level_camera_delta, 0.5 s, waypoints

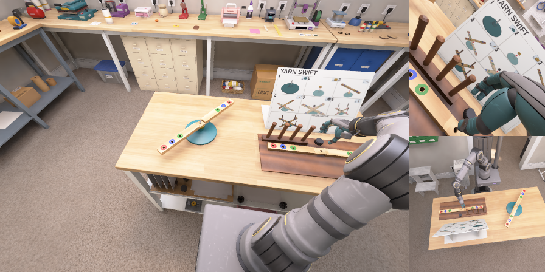R 499 507 395, 0 100 0, 1 0 100, 46, tips 12 10 105, 21 68 105, 5 68 105. Base. Head 8 52. Camera 644, 0 79 62, 100 0 0

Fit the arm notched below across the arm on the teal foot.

R541570498500514499501t500500500i500500500m500500500 B500500500
